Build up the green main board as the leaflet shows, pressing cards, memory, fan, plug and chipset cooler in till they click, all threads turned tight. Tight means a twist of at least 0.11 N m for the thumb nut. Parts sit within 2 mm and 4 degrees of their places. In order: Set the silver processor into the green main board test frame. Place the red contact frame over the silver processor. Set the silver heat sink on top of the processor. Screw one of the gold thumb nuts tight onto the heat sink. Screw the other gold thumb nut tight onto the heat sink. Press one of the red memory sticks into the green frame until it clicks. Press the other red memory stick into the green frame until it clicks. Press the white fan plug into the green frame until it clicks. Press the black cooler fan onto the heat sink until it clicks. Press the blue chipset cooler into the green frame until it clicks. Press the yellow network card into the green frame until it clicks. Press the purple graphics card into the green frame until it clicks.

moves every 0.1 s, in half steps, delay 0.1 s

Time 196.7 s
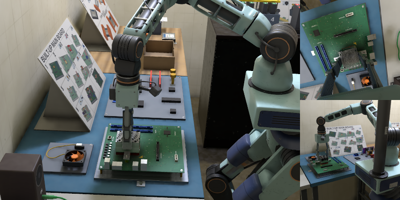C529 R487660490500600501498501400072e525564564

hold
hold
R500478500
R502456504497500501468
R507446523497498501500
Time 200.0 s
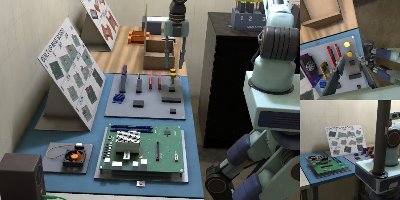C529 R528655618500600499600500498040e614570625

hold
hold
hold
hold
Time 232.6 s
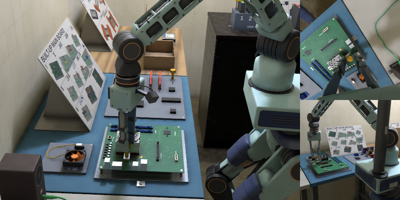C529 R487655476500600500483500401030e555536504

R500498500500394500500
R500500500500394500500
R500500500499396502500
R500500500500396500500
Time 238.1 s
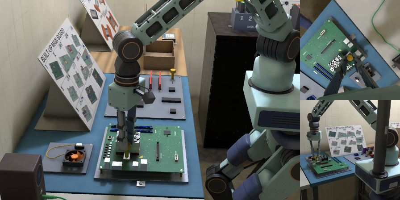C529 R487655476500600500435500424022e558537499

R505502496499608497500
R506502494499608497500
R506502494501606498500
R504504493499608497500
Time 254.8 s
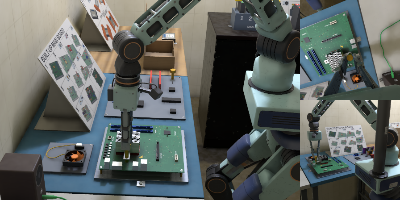C529 R487655476500600500484500401022e556536504

R504500498498568499500
R504500498500568500500
R504500498498570499500
R504500498498570499500
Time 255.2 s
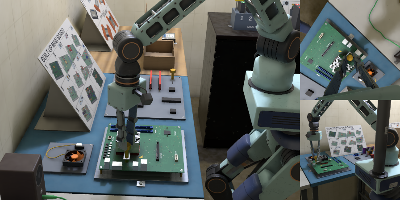C529 R487655476500600500437500422022e557537500

R505500496499568497500
R505500496499568497500
R505500496499568497500
R505500496501568498500e513510475
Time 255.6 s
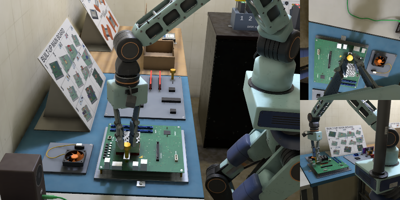C529 R487655476500600500407500464022e559538497

R505500496501568498500
R504500498500566500500
R503500499498552499500
R500500500500500500500
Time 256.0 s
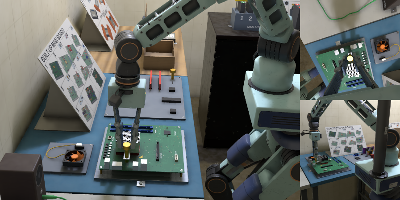C529 R487655476500600500401500515022e562540492

hold
hold
hold
hold
R502500501500498500511
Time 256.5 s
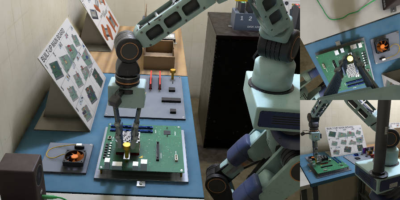C529 R487655476500600500400500507022e561540492

hold
hold
hold
hold
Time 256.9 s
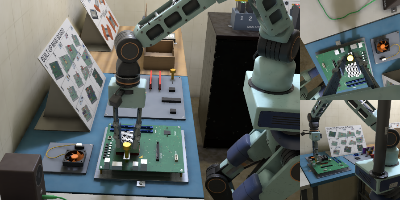C529 R487655476500600500400500506033e562539492

hold
R501482503500500500507
R502464513
R510458541500494500500
R520464572500488500500
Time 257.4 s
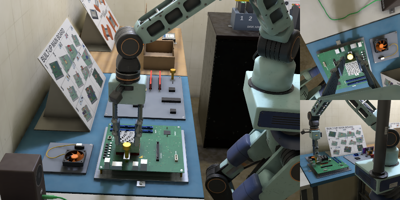C529 R487651477500600500400500506040e563538494

R524472593500476500500
R525478603500464500500
R527486604500454500500
R527488607502448501500
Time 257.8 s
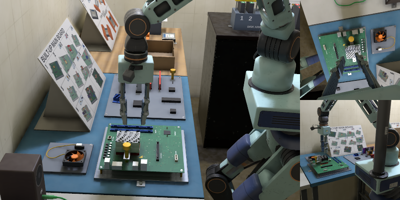C529 R492645495499600500401499489040e567528506

R527490607503446499500
R527492604503446499500
R527496607503446499500
R527496607503446499500
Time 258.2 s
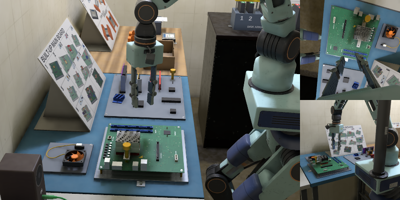C529 R499642521499600499415499447040e572520523

R527498607503444499500
R526498606500444500500
R527500607500446500500
R527500607503446499500
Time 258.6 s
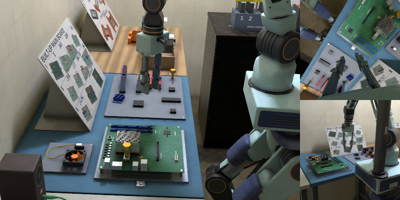C529 R504642541500600499440499420040e574518531

R528502605504444500500
R528504605503444499500
R528504610503444499500
R526504609503446499500
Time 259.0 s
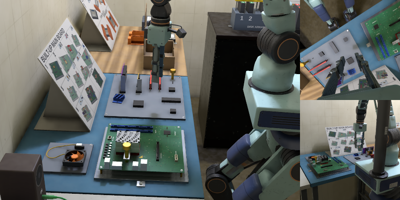C529 R511642564500600499477499403040e575517539

R527506607502446501500
R527508607502444501500
R526510606503444499500
R526512606503444499500e474514536
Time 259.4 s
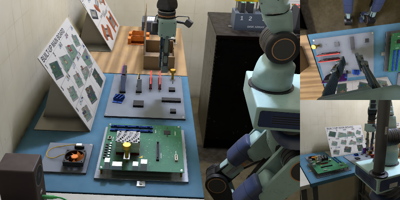C529 R517644590500600499522499402040e571519549

R527514607503446499500
R527516604504448500500
R528522605503454502500
R526528601502464501500
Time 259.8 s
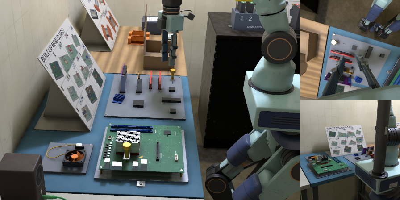C529 R523647612500600500558499418040e566523560

R522536585503478499500
R516540563503488499500
R508538533
R503532511
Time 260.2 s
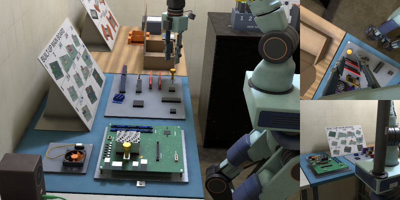C529 R527654628501600500569499428040e562528569

hold
R500504500
hold
hold
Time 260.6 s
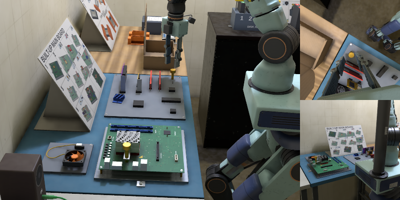C529 R528658629501600500569500428040e560530571

hold
R504516498
R506532494
R506534494
R502526497
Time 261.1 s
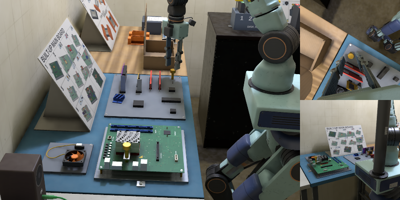C529 R529663629501600500569500428040e559531573

R501514498
hold
R500500500
R500500500499500502480
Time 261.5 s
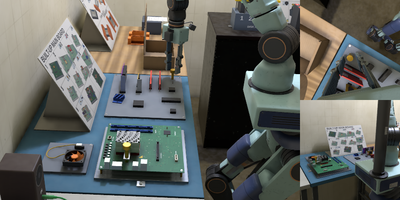C529 R529665628500600500569500428040e558532574

hold
hold
hold
hold
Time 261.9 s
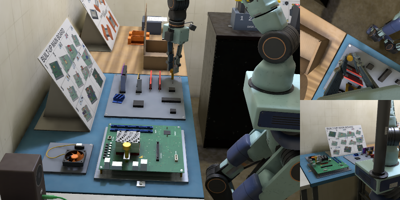C529 R529665628500600500569500428022e559532574

hold
R500484500500500500497
R498468496
R492454474500494500500
R484448449501484498500
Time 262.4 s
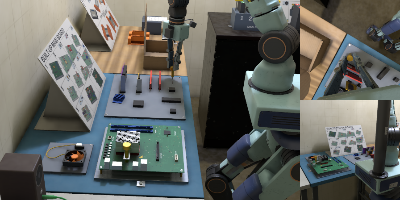C529 R528659626500600500570500429022e561529571

R475452425501468498500
R470462410498450499500
R470472405498438499500
R472476406500434500500
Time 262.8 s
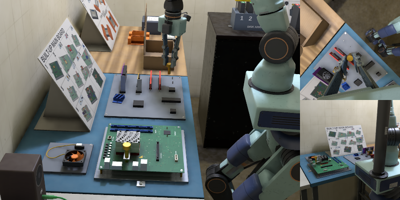C529 R522651608500600500590500456022e568522560

R469480407500432500500
R471484408498432499500
R471486408498430499500
R471486408500432500500
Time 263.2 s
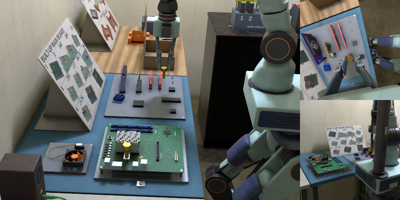C529 R516647591501600500600499500022e572519555

R471488408500434500500
R469490407500432500500e502496473
R470492405498432499500
R470492405498432499500
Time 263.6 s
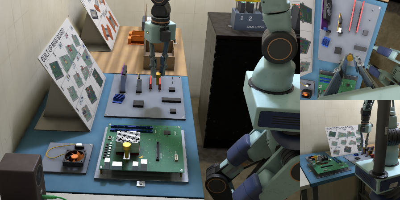C529 R509645568501600501584499555022e574518548

R469494407497432501500
R469494407499432502500
R471496408500432500500
R471496408500432500500
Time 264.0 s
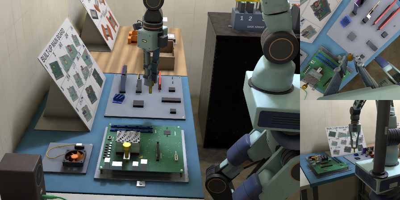C529 R503643551501600501551499586022e572518546

R469498407497432501500
R471500408497434501500
R471502408500434500500
R471504408500436500500e460520504
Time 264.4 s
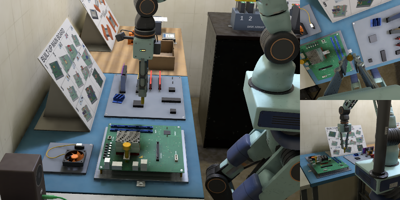C529 R497643531501600500502500600022e567520543

R469508407499444502500e450526517
R468512409497454501500e444532516
R474518419498468499500e446534510
R480524439500486500500e452534511
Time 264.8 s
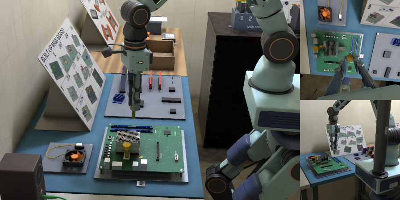C529 R490646511501600500463500593022e557526544

R489528468499496502500e463528515
R496528491
R500518500
hold
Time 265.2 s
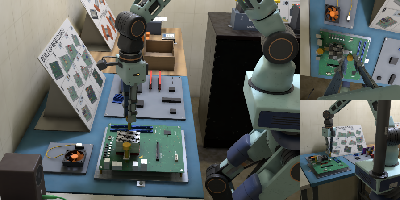C529 R488652504501600500460500591022e548532546

R500500500
hold
hold
hold
hold
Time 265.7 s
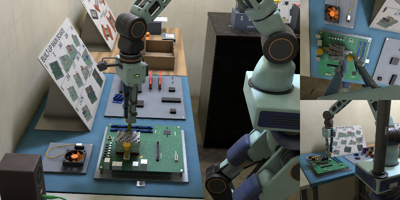C529 R488652504500600500460500592022e548532546

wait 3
R501502498
R501504498
R502506497
R501506498
R501506498
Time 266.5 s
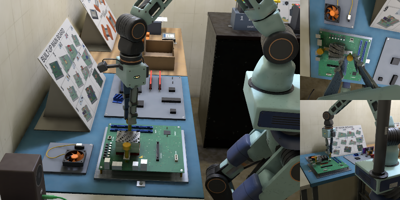C529 R489653504501600500460500592022e548532546

R500506500
R500508500
R500508500
R500506500
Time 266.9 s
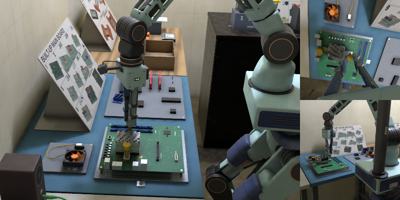C529 R489654504500600500460500592022e547533545

R500506500
R500508500
R501508498
R501500498
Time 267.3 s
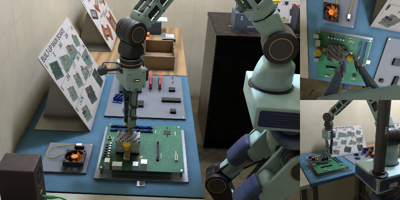C529 R488655504500600500460500592022e546533545

hold
hold
hold
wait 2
R502500497498528499500
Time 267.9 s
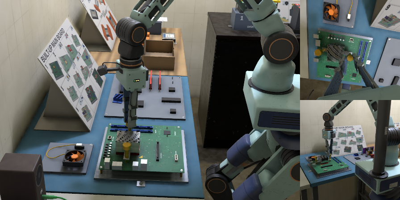C529 R488655504500600500460500592022e547533545

R502500497498558499500
R502500497500582500500
R502500497498598499500
R502500497498606499500
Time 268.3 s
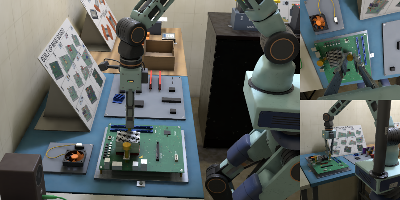C529 R488655504500600500514500599022e548532541

R502500497498610499500
R502500497500608500500
R502500497500608500500
R502500497498608499500
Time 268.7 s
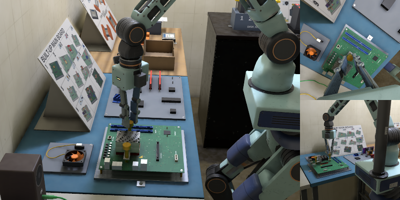C529 R488655504500600500581499558022e550530535

R503500495498608499500
R503500495498608499500
R503500495498608499500
R503500495498608499500e512496465
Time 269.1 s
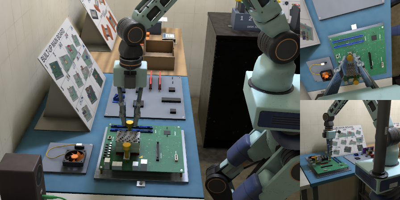C529 R488655504500600500600500492022e552530531

R503500495498608499500
R503500495498608499500
R503500495499608497500
R504500493499608497500
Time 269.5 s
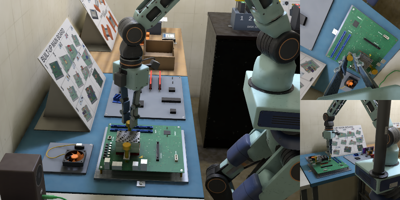C529 R488655505500600500556500417022e554529523

R506500494498608499500
R506500494498608499500
R504500493498608499500
R504500493497608498500
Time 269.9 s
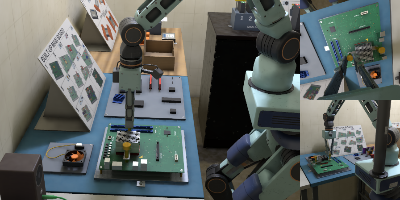C529 R488655505500600501480501402022e556530517

R505502491497610498500
R505502491498608496500
R505502491499608497500e510510464
R505502491498608499500e513510463
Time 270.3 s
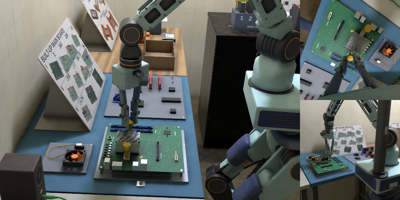C529 R488655505500600501415501447022e558531511

R505502491498608499500e512510465
R505502491497608498500e509510466
R505502491497608498500
R505502491498608496500
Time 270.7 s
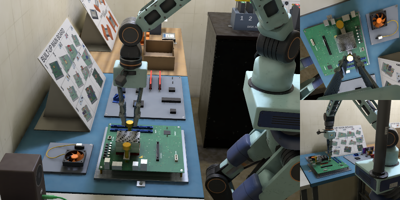C529 R488655505500600500403500524022e560533504

R506504490499606497500
R506504490499608497500
R506504490498606496500
R505504491498592496500
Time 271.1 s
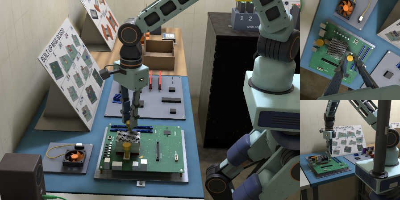C529 R488655505500600501449499586022e562536496

R506504490499572497508
R506504490498540499500
R504504493498514499500
hold
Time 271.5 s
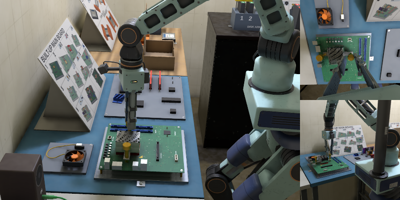C529 R488655504500600500480500598031e563538493

R502500497498496499500
R502500497498472499500
R500500496500444500500
R498500496500418500500
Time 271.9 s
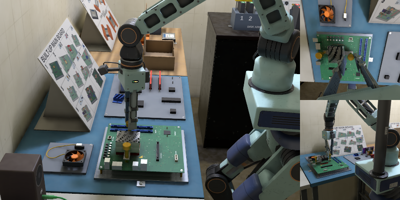C529 R489655504500600500461500592031e562537495

R499500497499402502500
R500498496497394501500
R501498498500390500500
R499498497500392500500
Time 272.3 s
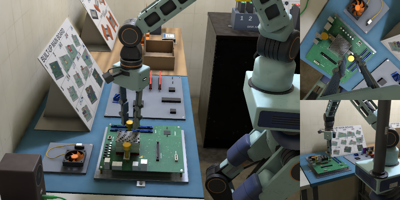C529 R489656504501600501408500539031e560534502

R499498497499394502500
R500498500499394502500
R501498503500394500500
R499498502500394500500
